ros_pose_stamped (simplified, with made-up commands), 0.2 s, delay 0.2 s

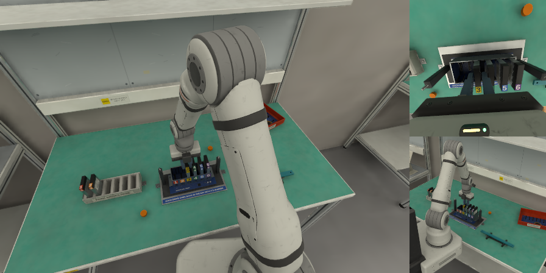R 464 198 111, 0 1 -100, 19 -98 -1, 19. Base. Camera 3 146 775, 68 -4 -73, -5 -100 0
pose: {position: {x: 0.4644, y: 0.1979, z: 0.1112}, orientation: {x: -0.995, y: -0.096, z: 0.000, w: 0.004}}
gripper: {position: 0.0186}
base: {forward: 0.0000, left: 0.0000, turn_left: 0.000}

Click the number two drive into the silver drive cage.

pose: {position: {x: 0.4636, y: 0.1981, z: 0.1294}, orientation: {x: -0.995, y: -0.096, z: 0.000, w: 0.004}}
base: {forward: -0.0002, left: 0.0000, turn_left: 0.000}
